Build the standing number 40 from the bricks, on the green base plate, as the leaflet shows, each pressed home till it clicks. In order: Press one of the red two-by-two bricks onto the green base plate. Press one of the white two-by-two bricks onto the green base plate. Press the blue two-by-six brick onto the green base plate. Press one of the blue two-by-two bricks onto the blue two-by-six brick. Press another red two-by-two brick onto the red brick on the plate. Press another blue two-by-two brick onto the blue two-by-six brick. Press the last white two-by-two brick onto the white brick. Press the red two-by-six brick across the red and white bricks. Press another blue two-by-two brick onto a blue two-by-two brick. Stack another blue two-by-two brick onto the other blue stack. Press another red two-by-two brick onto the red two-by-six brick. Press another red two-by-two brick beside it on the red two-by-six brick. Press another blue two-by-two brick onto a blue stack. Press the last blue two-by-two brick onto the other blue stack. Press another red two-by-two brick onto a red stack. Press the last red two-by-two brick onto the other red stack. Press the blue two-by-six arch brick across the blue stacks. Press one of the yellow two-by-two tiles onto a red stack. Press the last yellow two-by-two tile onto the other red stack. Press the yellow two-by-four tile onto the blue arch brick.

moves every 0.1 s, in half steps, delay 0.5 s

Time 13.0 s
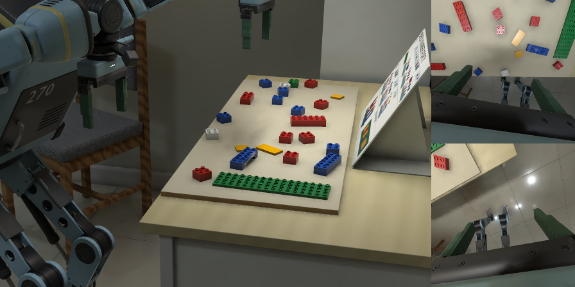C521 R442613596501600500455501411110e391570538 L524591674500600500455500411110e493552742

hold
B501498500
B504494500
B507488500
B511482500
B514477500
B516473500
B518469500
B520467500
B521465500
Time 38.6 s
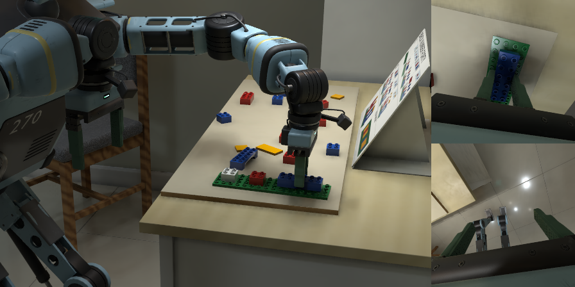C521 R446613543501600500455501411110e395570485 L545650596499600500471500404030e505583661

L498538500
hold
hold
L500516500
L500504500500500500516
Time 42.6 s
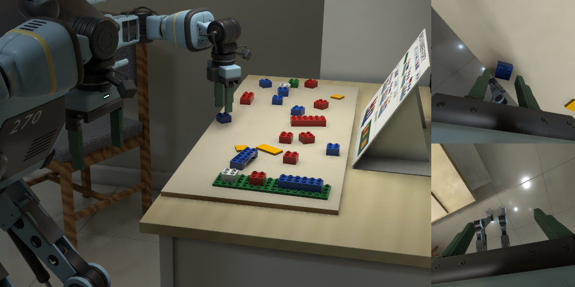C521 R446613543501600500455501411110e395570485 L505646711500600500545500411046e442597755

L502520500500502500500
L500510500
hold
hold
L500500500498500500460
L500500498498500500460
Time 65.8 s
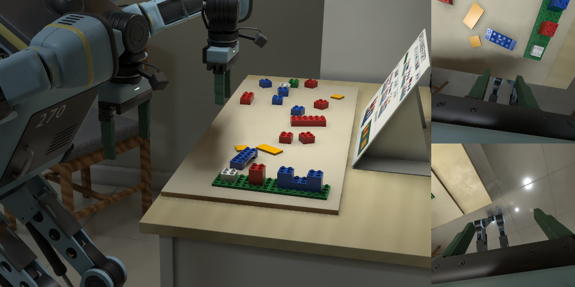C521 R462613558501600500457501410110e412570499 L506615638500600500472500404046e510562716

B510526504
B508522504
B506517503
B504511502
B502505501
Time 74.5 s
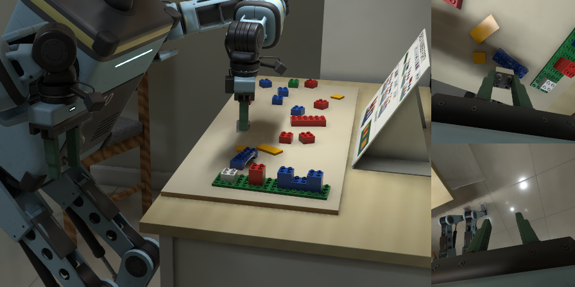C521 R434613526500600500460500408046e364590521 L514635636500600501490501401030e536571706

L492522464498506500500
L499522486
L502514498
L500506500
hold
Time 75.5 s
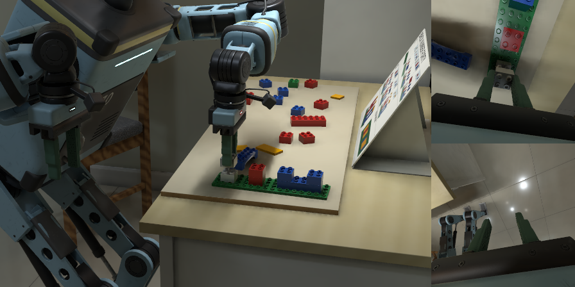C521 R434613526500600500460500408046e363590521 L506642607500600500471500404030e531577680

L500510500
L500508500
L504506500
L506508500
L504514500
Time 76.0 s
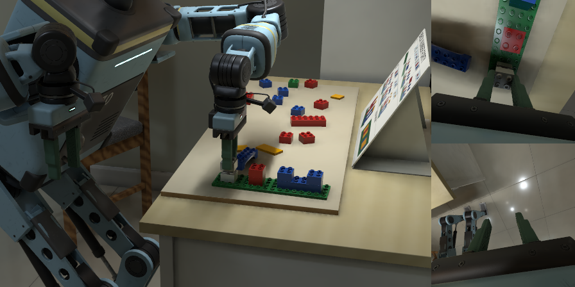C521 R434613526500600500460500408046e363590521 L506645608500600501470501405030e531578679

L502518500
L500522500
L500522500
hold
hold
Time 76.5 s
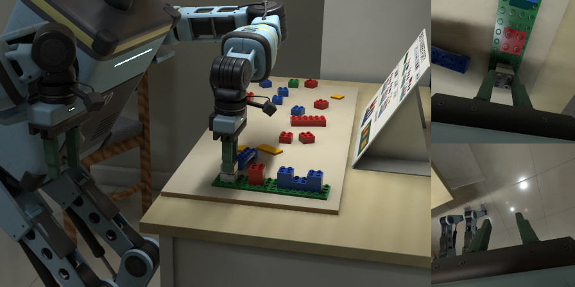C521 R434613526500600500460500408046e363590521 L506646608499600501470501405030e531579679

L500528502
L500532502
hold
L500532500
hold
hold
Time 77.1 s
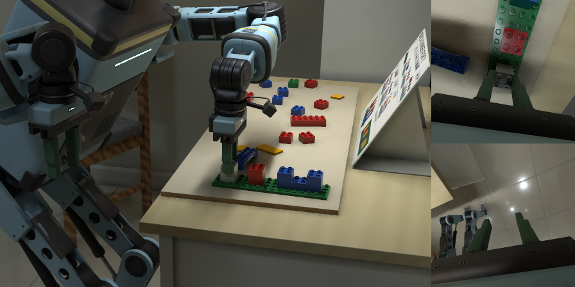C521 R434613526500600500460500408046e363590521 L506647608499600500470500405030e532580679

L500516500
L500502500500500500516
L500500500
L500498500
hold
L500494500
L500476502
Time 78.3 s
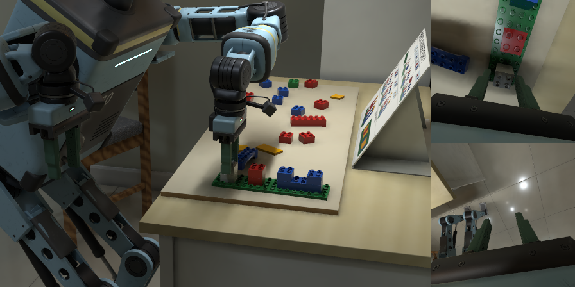C521 R434613526500600500460500408046e363590521 L506645608500600500470500405046e532578680

L554490593500492500500
L554496593502492500500
L554498593502492500500e499502598
L554502591500490500500e491498599
L554504593500490500500
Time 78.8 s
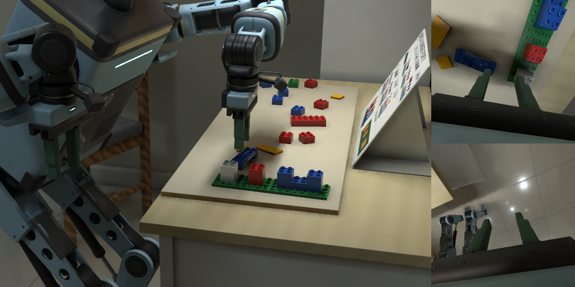C521 R434613526500600500460500408046e364590521 L516636625500600500475500403046e536573699

L552506593502490500500
L554504591502490500500
L554510593502490500500
L554510593500490500500e467512582
L552510593500492500500e465510575
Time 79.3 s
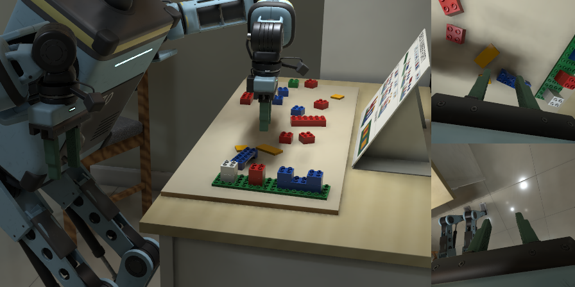C521 R434613526500600500460500408046e364590521 L531636650500600500483500401046e535574727

L554512591500492500500e466510562
L552516591502490500500
L552516589502492500500
L550518585500494500500
L541520571500494500500
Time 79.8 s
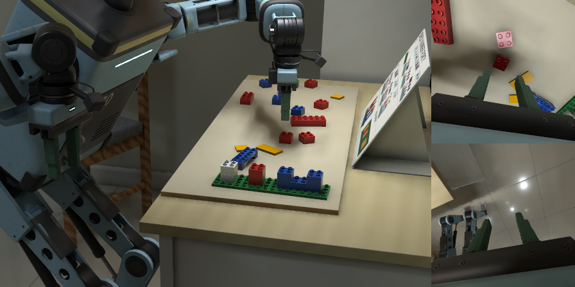C521 R434613526500600500460500408046e363590521 L546637675500600500492500400046e527578750

L532520556
L525522538502496498500
L516520525
L507512512
L502504504500500500500
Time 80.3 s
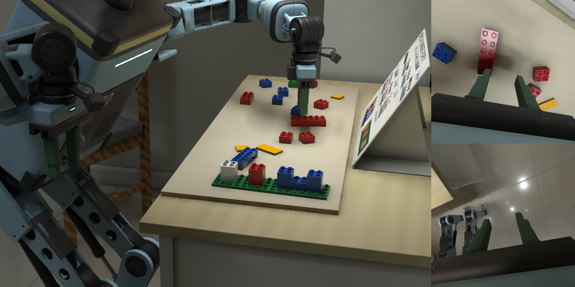C521 R434613526500600500460500408046e363590521 L559642697500600500499500400046e518582763

L500500500
hold
L500502500
L500518500500502502500
L502534500500504502500
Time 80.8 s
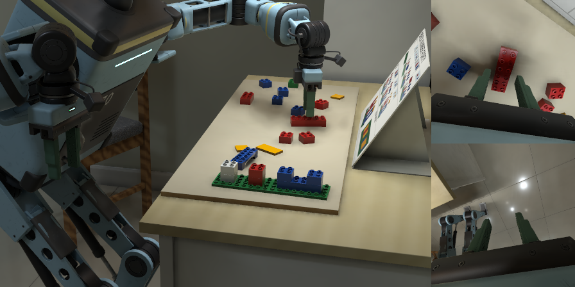C521 R434613526500600500460500408046e363590521 L563646703500600500501500400046e517584765

L502532500
L500522500
hold
hold
hold
L500500500500500500460
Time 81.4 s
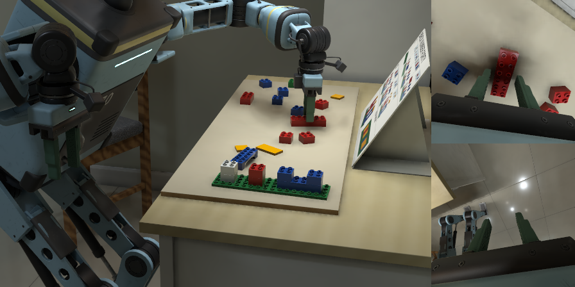C521 R434613526500600500460500408046e363590521 L563651703499600500499500400046e517586764

L500500500500500500460
L500500500500500500460
L500500500500500500469
hold
hold
hold
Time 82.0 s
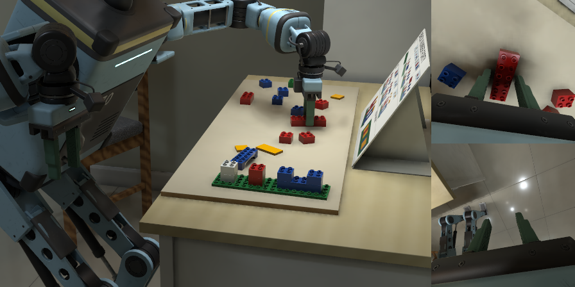C521 R434613526500600500460500408046e363590521 L563653703500600500499500400038e517586764

hold
L498478494e502486498
L493456484500502500500
L481446457500504500500
L465450432500506502500
L458458415500506502500
L456466407500508500500e533478450
L453476405500508500500e534476444
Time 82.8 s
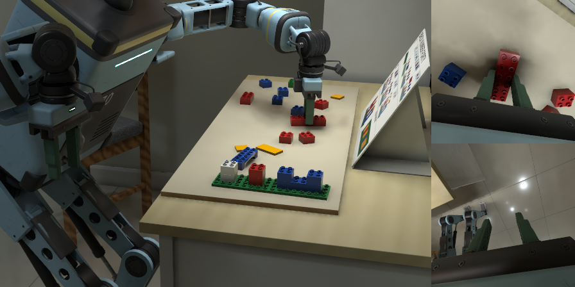C521 R434613526500600500460500408046e363590521 L563649702500600500499500400030e518584764

L453480405500508500500e536478433
L451482403500508500500e533480432
L451484403498508500500e531482426
L451488403498510500500
L451490403500510500500
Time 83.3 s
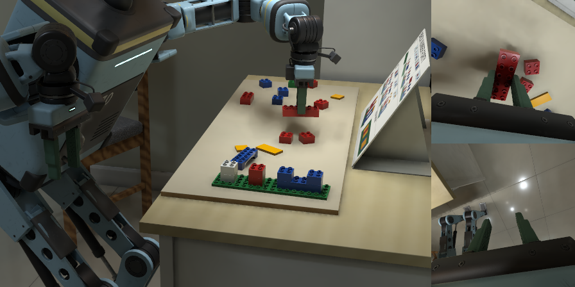C521 R434613526500600500460500408046e363590521 L553638682500600501493501400030e525578752

L451492403500508500500
L451492403500508500500e516488405
L451496403498510500500e509488403
L451498403498510500500e503492400
L453500403500508500500e497494400
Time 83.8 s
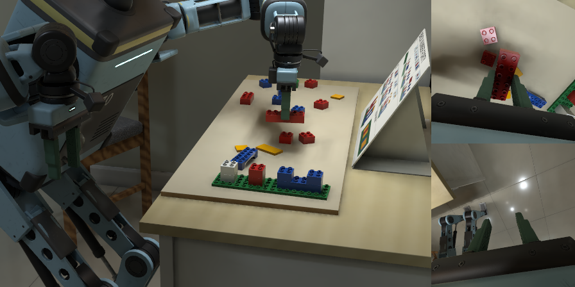C521 R434613526500600500460500408046e364590521 L540634656500600501485501401030e534574730

L453502403500506500500e491498400
L454504407498506500500e485500403
L456510415498506500500
L465514428498506500500
L474520446500504500500
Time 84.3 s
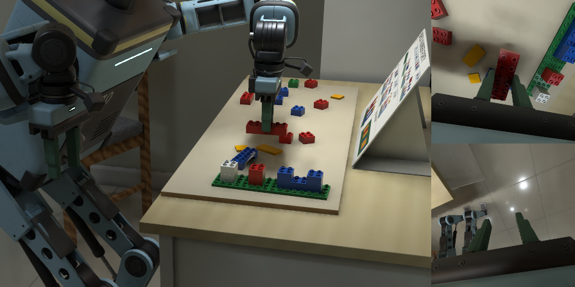C521 R434613526500600500460500408046e363590521 L526633630500600501476501403030e536571703

L484522469
L493522488
L500514500
L500506502
hold
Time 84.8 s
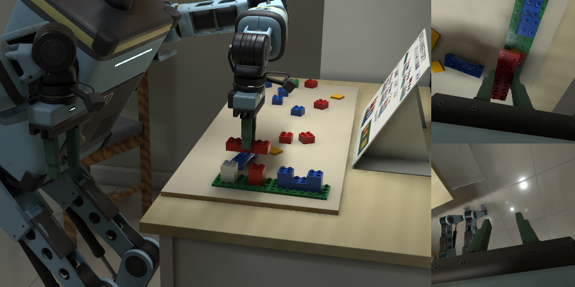C521 R434613526500600500460500408046e363590521 L515635608499600501471501404030e531573681

L500500500
hold
L500504500
L498506500
L498508500
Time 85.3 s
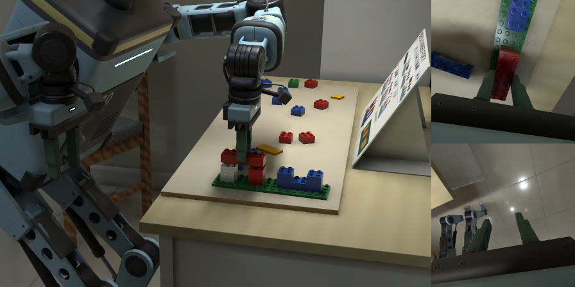C521 R434613526500600500460500408046e363590521 L513639605500600501471501404030e531575680

L500508500
L504506500
L506508500
L504516500
L502524500
L502530500
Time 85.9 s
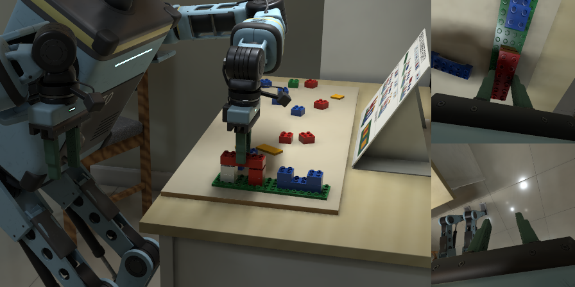C521 R434613526500600500460500408046e363590521 L513640605499600501471501404030e531576679

L502532500
hold
hold
hold
L502536500
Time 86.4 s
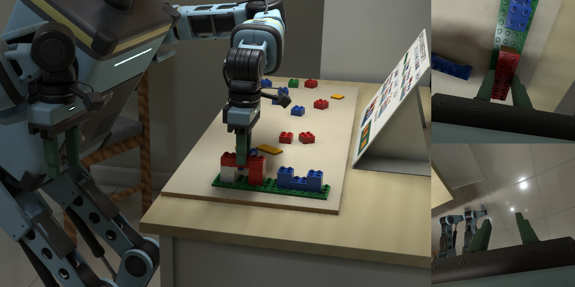C521 R434613526500600500460500408046e363590521 L513641605500600501471500404030e531577679

L502540500
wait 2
L500520500500500500500
L500504500500500500516
L500500500
hold
L500496500
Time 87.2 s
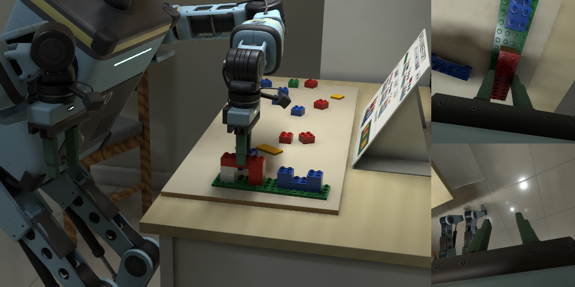C521 R434613526500600500460500408046e363590521 L513641605500600500471500404030e531577679

L502494500
L502476504
L505460516
L517458549500502500500e511470551
L530470582500504500500
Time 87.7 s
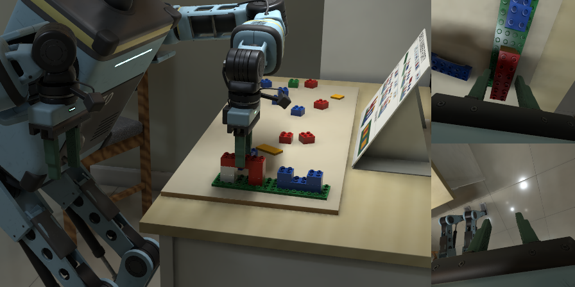C521 R434613526500600500460500408046e363590521 L513641605500600500471500404046e531577680

L537482598500504500500
L539490604500504500500
L539494604502504500500
L539498604502504500500e501500608
L539500604500506502500e493502609
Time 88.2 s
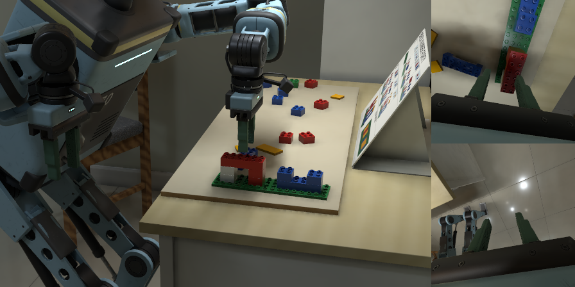C521 R434613526500600500460500408046e363590521 L517633615500600500470500405046e534571690

L539502606500506502500e487510605
L537504604502506500500e481514604
L537506604502504500500e473512600
L539508604502504500500e467518600
L539506604500506500500e460518595
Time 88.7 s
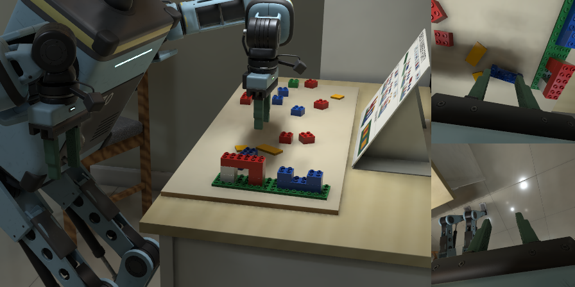C521 R434613526500600500460500408046e363590521 L528631643500600500465500406046e535572720

L539508604500506500500e456516587
L537512604502506500500
L537514604502506500500
L539514604
L539516604500504500500
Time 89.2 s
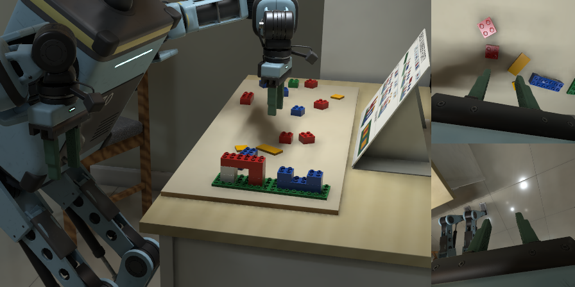C521 R434613526500600500460500408046e363590521 L539633671500600500461500408046e527576748

L537518602500504500500
L537520600502504500500
L534524594502504500500
L529526580
L524526564500502500500
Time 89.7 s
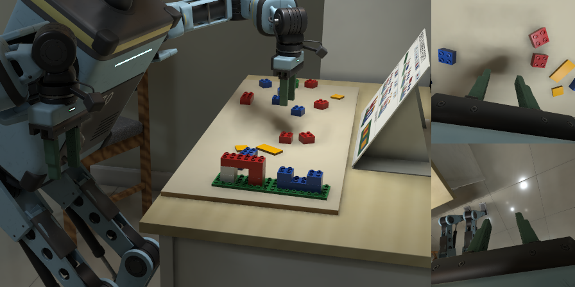C521 R434613526500600500460500408046e363590521 L549636699500600500456500410046e514582768

L517526545
L510524527
L505516512
hold
hold
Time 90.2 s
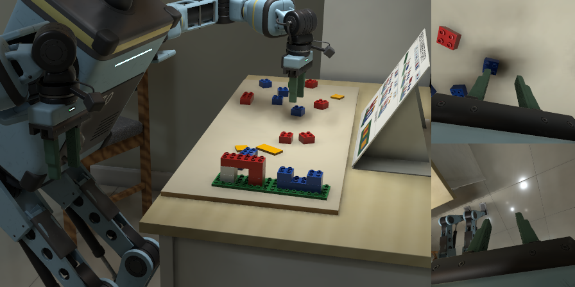C521 R434613526500600500460500408046e363590521 L558643722499600500453499412046e503586777

hold
L500518496502502500500
L500536496
L500536498500502500500
L500520500
L500510500
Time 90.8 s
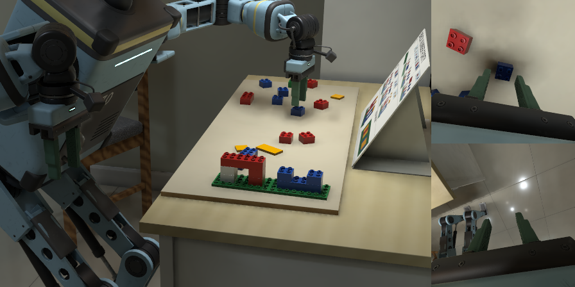C521 R434613526500600500460500408046e363590521 L559646726500600500453500412046e502587778

hold
hold
L500500500500500500460
L500500500500500500460
L500500500500500500460
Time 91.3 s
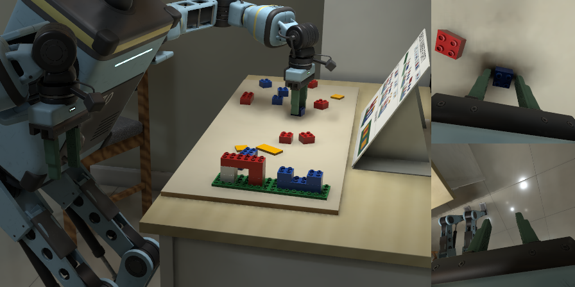C521 R434613526500600500460500408046e363590521 L559653725500600500452500412046e503588777

L500500500500500500469
hold
hold
L497476492
L495454478
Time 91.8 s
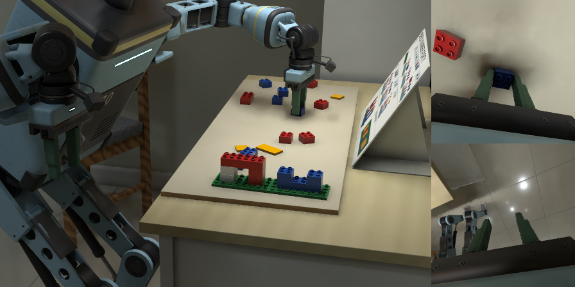C521 R434613526500600500460500408046e363590521 L559653725500600500452500412031e503588777

Re500500498 L492446448500498500500e523480482
L486452419500496500500e542476469
L483460399500496500500e553478454
L481470393500496502500e554482446
L483476391500494502500e558476436
L482480389500494500500
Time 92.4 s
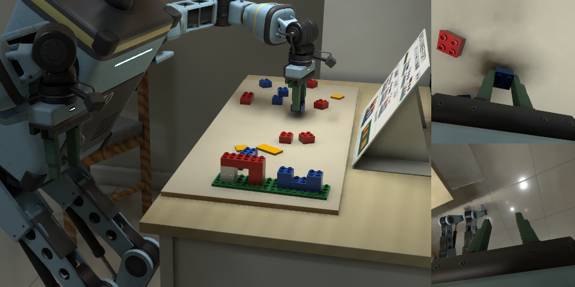C521 R434613526500600500460500408046e363590521 L559647722500600500452500412030e505586776

L480482387500496500500
L480486389498496500500
L480488389498494500500
L480490389500494500500e542480409
L482490389500494498500e536476405
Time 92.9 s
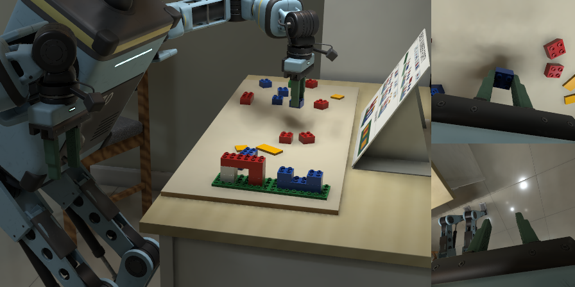C521 R434613526500600500460500408046e364590521 L554637694499600501456501410030e520580760

L482490389498494498500
L480494389498494500500
L480496389500494500500
L480498387500494500500
L480498387498496500500e503492390
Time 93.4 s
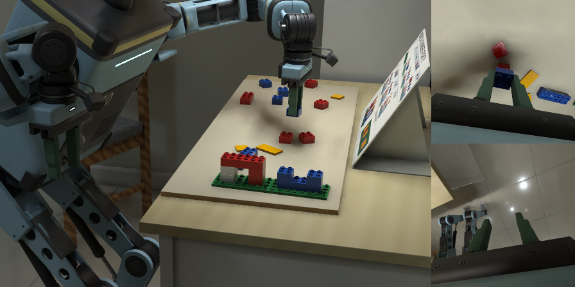C521 R434613526500600500460500408046e364590521 L548634664499600501461501408030e532575736

L480500389498496500500
L483502391498496498500
L481508393500496498500
L483510399500496498500
L486512415
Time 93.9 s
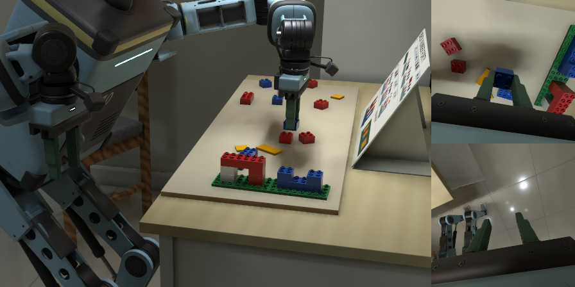C521 R434613526500600500460500408046e364590521 L543633634499600501466501406030e536573707

L490516435498498500500
L495522462
L499524486
L500518498
hold
